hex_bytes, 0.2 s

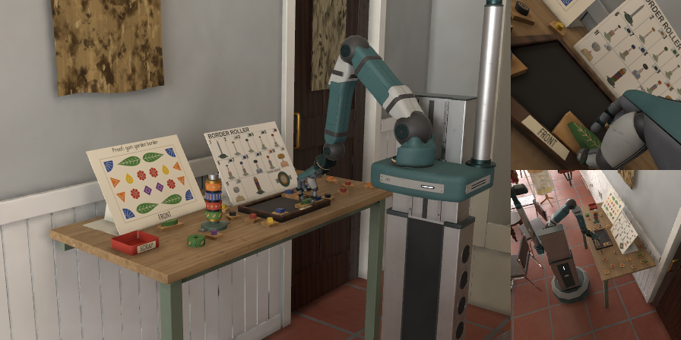R 195 633 2267, 5 99 11, -73 -4 68, 18, tips 15 24 124, 15 69 125, 6 44 66. Base. Camera 674, 0 23 97, 100 0 0

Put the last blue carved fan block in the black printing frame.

7FD8017E7800800800D4B7F8812802800800800800800822800800800
